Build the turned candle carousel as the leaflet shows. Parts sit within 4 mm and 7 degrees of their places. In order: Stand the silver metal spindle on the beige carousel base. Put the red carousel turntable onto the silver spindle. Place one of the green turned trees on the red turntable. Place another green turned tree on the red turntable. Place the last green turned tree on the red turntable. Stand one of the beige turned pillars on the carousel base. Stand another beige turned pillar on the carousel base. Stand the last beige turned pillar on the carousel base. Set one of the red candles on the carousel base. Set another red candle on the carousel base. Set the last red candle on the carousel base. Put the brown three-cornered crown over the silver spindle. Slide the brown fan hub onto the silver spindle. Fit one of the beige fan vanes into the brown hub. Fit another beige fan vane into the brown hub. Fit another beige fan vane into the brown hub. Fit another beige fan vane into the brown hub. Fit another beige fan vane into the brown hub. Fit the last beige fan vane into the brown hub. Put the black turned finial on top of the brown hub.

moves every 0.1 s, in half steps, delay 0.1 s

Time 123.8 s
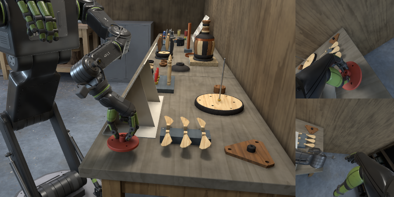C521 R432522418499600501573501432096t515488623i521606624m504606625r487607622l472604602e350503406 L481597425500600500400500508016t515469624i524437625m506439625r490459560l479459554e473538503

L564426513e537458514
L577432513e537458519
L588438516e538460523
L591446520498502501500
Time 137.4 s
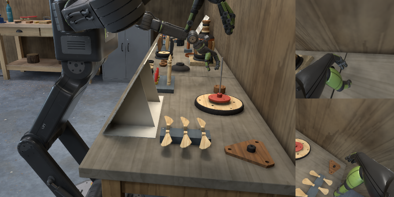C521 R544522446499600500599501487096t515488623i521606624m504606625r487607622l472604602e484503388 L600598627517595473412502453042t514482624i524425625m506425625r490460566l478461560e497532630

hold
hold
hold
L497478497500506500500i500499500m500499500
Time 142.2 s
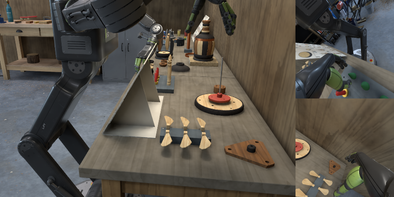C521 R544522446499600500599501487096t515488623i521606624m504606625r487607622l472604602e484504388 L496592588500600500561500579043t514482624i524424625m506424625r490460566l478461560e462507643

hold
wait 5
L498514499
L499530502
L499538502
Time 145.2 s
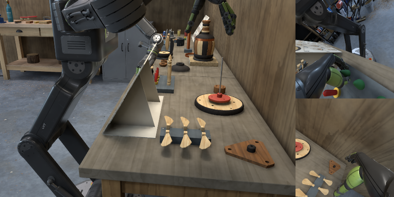C521 R544522446499600500599501487096t515488623i521606624m504606625r487607622l472604602e484503388 L496604588500600500561500579020t515472625i524437626m506437626r490460566l478461560e467512643

L498496499t500493498i499504499m500504499
L498488499r500500497
L498480499t501495499i499505499l500499498
L498476499
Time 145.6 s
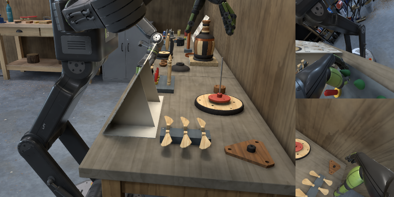C521 R544522446499600500599501487096t515488623i521606624m504606625r487607622l472604602e484504388 L496603588500600500561500579019t515471624i524437626m507437626r491460562l479461557e467512643

L498474499r499499499
L497472497
L497476497
hold
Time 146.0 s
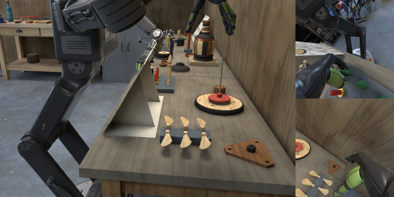C521 R544522446499600500599501487096t515488623i521606624m504606625r487607622l472604602e484503388 L496598588500600500561500579019t515471624i524438626m507438625r490459561l479460555e465509643

L498496499
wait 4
L500500500
hold
hold
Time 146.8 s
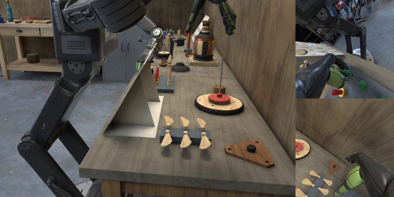C521 R544522446499600500599501487096t515488623i521606624m504606625r487607622l472604602e484503388 L496597588500600500561500579019t515471624i524438626m507438625r490459561l479460555e464509643

hold
L498480499
L499458497
L501438496501494498500
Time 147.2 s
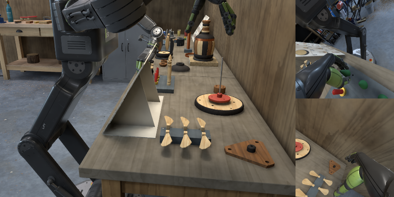C521 R544522446499600500599501487096t515488623i521606624m504606625r487607622l472604602e484504388 L496594588500600500561500579019t515471624i524438626m507438625r490459561l479460555e464508643

L509424499500488500500
L527414497500482500500e475488500
L547414493500476500500e489504500
L567422490500472500500
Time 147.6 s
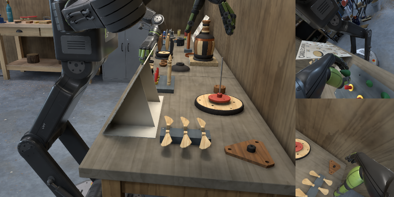C521 R544522446499600500599501487096t515488623i521606624m504606625r487607622l472604602e484503388 L501578588501600500552499585019t515471624i524438626m507438625r490459561l479460555e458504643

L582434489500470500500
L592444486500466500500
L595454483500464500500
L595462476500464500500
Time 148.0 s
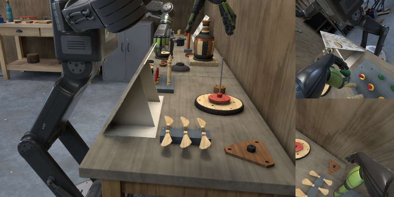C521 R544522446499600500599501487096t515488623i521606624m504606625r487607622l472604602e484504388 L519564586500600500530500595019t515471624i524438626m507438625r490459561l479460555e463508643

L597470473500464500500
L594478468501464498500
L589484464501462498500
L586490456501462498500
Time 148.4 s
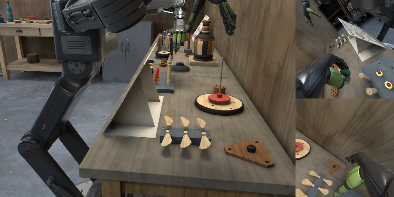C521 R544522446499600500599501487096t515488623i521606624m504606625r487607622l472604602e484503388 L540559580499600500503500600019t515471624i524438626m507438625r490459561l479460555e478516641

L584494449501464498500
L580500441501464498500e567518466
L576508436501462498500e563512465
L571514430501462498500
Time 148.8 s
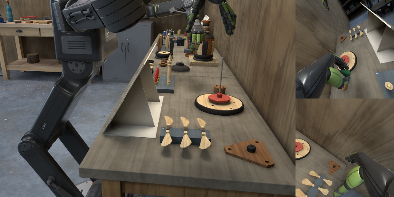C521 R544522446499600500599501487096t515488623i521606624m504606625r487607622l472604602e484503388 L559558568499600500476500597019t515471624i524438626m507438625r490459561l479460555e493521634

L566520426501462498500
L561526422501464496500
L558534419501464496500
L554544419501464498500
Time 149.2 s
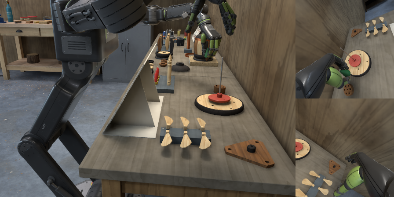C521 R544522446499600500599501487096t515488623i521606624m504606625r487607622l472604602e484504388 L574563552499600500450499586019t515471624i524438626m507438625r490459561l479460555e506524625

L546554423501466498500
L540566429501470498500
L535576438501472498500
L524576456501476498500
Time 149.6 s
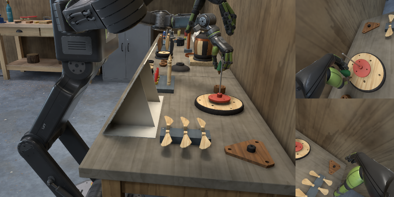C521 R544522446499600500599501487096t515488623i521606624m504606625r487607622l472604602e484504388 L585576536499600500430499572019t515471624i524438626m507438625r490459561l479460555e517530613

L514572471501482498500
L505560487501488498500
L501542496501492498500t502494499i500503499r500500499e499514491
L500520500501496498500
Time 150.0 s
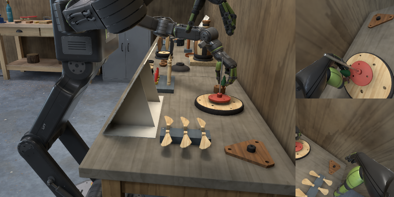C521 R544522446499600500599501487096t515488623i521606624m504606625r487607622l472604602e484504388 L588590531499600500422499562019t515471624i524438626m507438625r490459561l479460555e521537605

L497506501501498498500
hold
hold
hold
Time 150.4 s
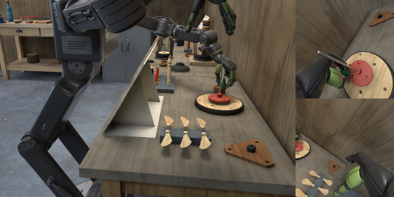C521 R544522446499600500599501487096t515488623i521606624m504606625r487607622l472604602e484503388 L588592531499600500421499561019t517471625i524437626m507438625r490459561l479460555e520538605

hold
hold
L497498503
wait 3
Lt499494499
hold
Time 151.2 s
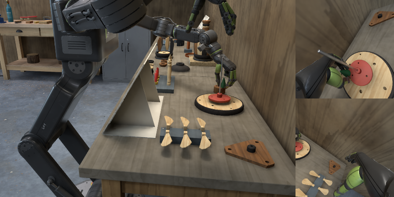C521 R544522446499600500599501487096t515488623i521606624m504606625r487607622l472604602e484503388 L588592531499600500421499561019t517471625i524437626m507438625r490459561l479460555e520538605

hold
hold
hold
L500504500501500503500
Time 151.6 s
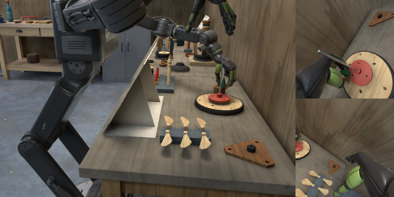C521 R544522446499600500599501487096t515488623i521606624m504606625r487607622l472604602e484503388 L588592531499600500421499561019t515471625i524438626m507438625r490459561l479460555e520538605

L500510500503500503500
L500512500503500503500
L499510502
L497510501
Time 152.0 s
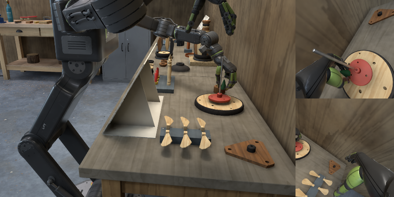C521 R544522446499600500599501487096t515488623i521606624m504606625r487607622l472604602e484503388 L588594531497600502421497561019t515471625i524438626m507438625r490459561l479460555e521538604

L497510501
L497508501
L498506499
L498504499
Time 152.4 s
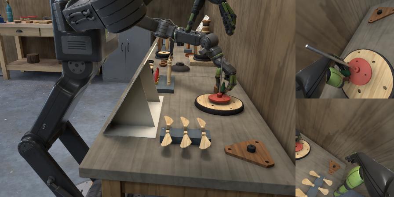C521 R544522446499600500599501487096t515488623i521606624m504606625r487607622l472604602e484503388 L588597531497600502421496561019t515471625i524438625m507438625r490459561l479460555e521539603

L497504501t501494499
L497502501
hold
hold
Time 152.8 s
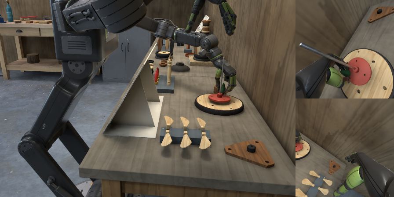C521 R544522446499600500599501487096t515488623i521606624m504606625r487607622l472604602e484503388 L588598531497600502421497561019t516472625i524438625m507438625r490459561l479460555e521540603

L497504501
L497508501
hold
hold
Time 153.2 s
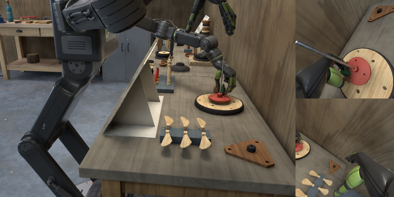C521 R544522446499600500599501487096t515488623i521606624m504606625r487607622l472604602e484503388 L588599531497600502421496561019t516472625i524438626m507438625r490459561l479460555e520541603

hold
L497498503500492500500
L494498504500484500500
L489498507500476500500
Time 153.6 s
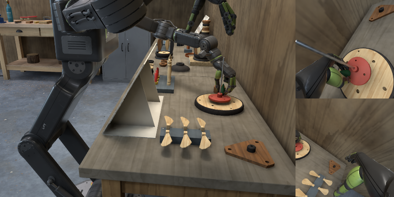C521 R544522446499600500599501487096t515488623i521606624m504606625r487607622l472604602e484503388 L588599531497600502419496558019t516472625i524438625m507438625r490459561l479460555e520541603

L487498506500470500500
L485498507500466500500
L485498505500464500500
L485498505501466498500
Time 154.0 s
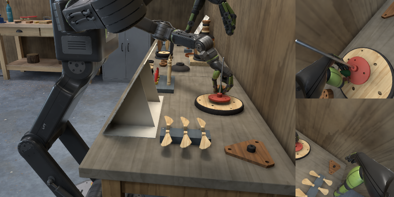C521 R544522446499600500599501487096t515488623i521606624m504606625r487607622l472604602e484503388 L585599533496600501407496538019t516472625i524438625m507438625r490459561l479460555e519542604

L484498503501466498500
L485498501500466500500e504506489
L485498501502466501500
L485498499502466501500
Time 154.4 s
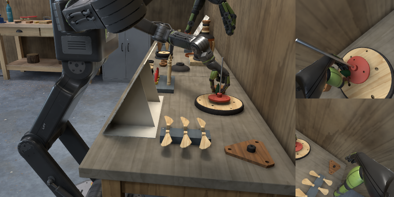C521 R544522446499600500599501487096t515488623i521606624m504606625r487607622l472604602e484503388 L582599533497600500401497512019t516472625i524438625m507438625r490459561l479460555e518545603

L484498498500468500500
L486498497500474500500
L490498499500480500500
L494498500500490500500
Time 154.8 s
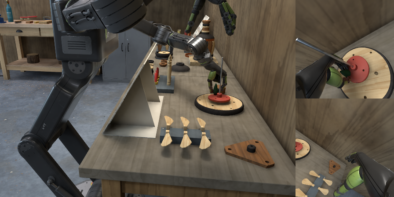C521 R544522446499600500599501487096t515488623i521606624m504606625r487607622l472604602e484503388 L580599533497600499401497490019t516472625i524438626m507438625r490459561l479460555e519547600

hold
hold
Lt501495499i499502500
Lt500498500i500501500m500501500
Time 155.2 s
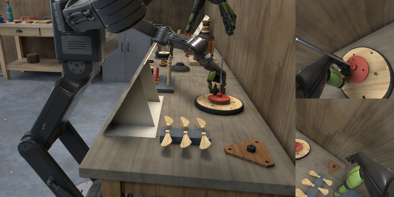C521 R544522446499600500599501487096t515488623i521606624m504606625r487607622l472604602e484503388 L579599533497600499401497488019t516472625i524438626m507438625r490459561l479460555e519547599

Lt500501500i500499500m500499500
Lt500503500i500497500m500497500
Lt500505500i500495500m500495500
Lt500508499i500491499m500490499r500500502l500500502
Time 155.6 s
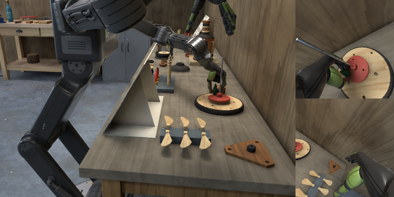C521 R544522446499600500599501487096t515488623i521606624m504606625r487607622l472604602e484503388 L579599533497600499401497488023t516474625i524435626m507436626r490459561l479460555e519547599

Lt499505500m500493500
Li499496500r500500503
Lt499500499l500500502
Lt500499499r500500502
L499496502r500500502
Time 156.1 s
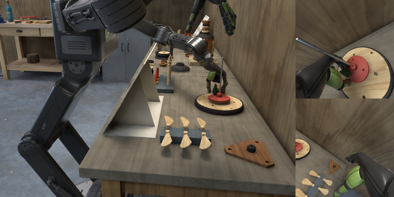C521 R544522446499600500599501487096t515488623i521606624m504606625r487607622l472604602e484503388 L579599533497600499401497488036t515479624i524428626m507428626r490459564l478460558e519547599

L499488502
L497476501l501501501
L498462499r500501501
L498452499
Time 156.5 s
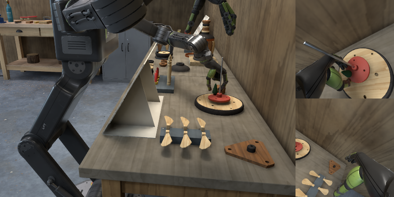C521 R544522446499600500599501487096t515488623i521606624m504606625r487607622l472604602e484503388 L579596533497600499401497488036t515479624i523428626m507428626r490459565l479460559e520547599

L497452501
L497460501e511478500
L500476500
hold
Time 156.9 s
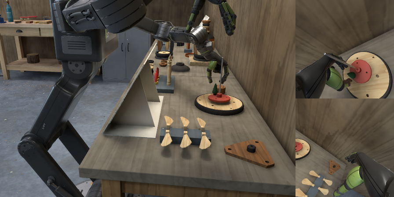C521 R544522446499600500599501487096t515488623i521606624m504606625r487607622l472604602e484503388 L579587532497600499401497488036t515479624i523428626m507428626r490460566l479461559e521543600

L497498501
L497498501
L497494501t500504501i500496500m500496500
L497480501500504500500
L494464504500512500500t500503500
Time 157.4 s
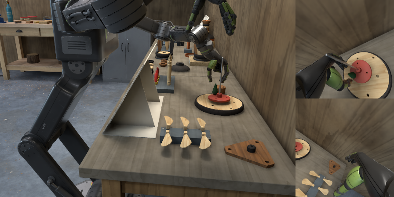C521 R544522446499600500599501487096t515488623i521606624m504606625r487607622l472604602e484503388 L579586532497600499401497488039t515480624i523426626m507426626r490460566l479461559e522542600

L488444511500522500500
L479432516500528500500
L470430524500532500500
L463436532500536500500
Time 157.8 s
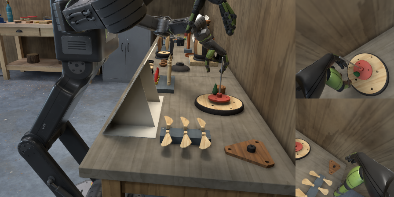C521 R544522446499600500599501487096t515488623i521606624m504606625r487607622l472604602e484503388 L576574535497600500400497505043t515482624i524424626m507424626r490460566l479461559e521537605

L460444537500536500500
L456456535500534500500
L455462537500536500500
L455468537499536502500
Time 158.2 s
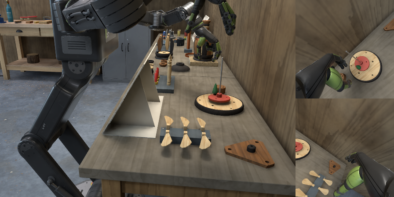C521 R544522446499600500599501487096t515488623i521606624m504606625r487607622l472604602e484503388 L567563542498600501405498532043t515482624i524424626m507424626r490460566l479461559e514531617

L455472537497536501500
L454478539498536499500
L454482539500534500500
L455484537499534502500
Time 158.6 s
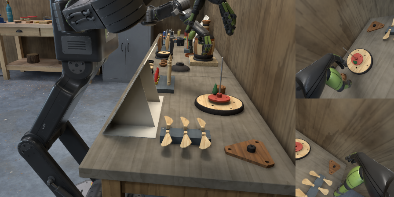C521 R544522446499600500599501487096t515488623i521606624m504606625r487607622l472604602e484503388 L558558551499600501417498556043t515482624i524424626m507424626r490460566l479461559e503526628

L456486535499536502500
L455488537500536500500
L455490537500536500500
L455494537500536500500
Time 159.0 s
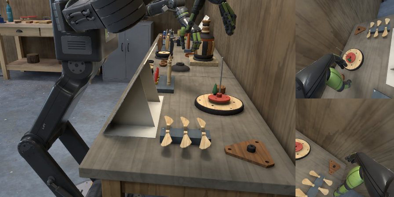C521 R544522446499600500599501487096t515488623i521606624m504606625r487607622l472604602e484503388 L548555559499600502435498576043t515482624i524424626m507424626r490460566l479461559e491521636

L456496535500536500500
L456498535499536502500
L456498535499536502500
L456500535500536500500
